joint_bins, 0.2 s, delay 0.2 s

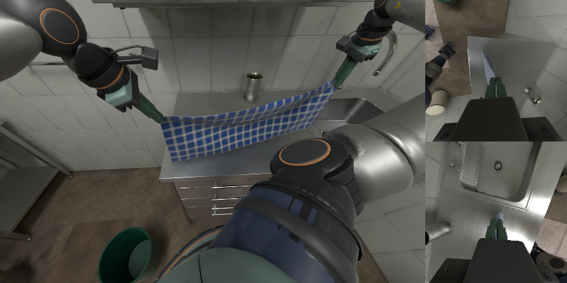R joints 50 132 -57 74 -73 87 -103, 94 -737 1155, 2 -23 -97, -81 57 -15, 3. L joints 113 -5 -86 74 110 -72 136, 401 -185 1159, 10 -42 -90, 80 -50 32, 2. Torso joints 377. Head -48 48. Camera 92 -58 1396, 45 -50 -74, -74 -67 0

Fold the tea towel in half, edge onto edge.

128 129 128 129 128 128 128 7 128 128 128 129 128 128 128 7 128 128 128
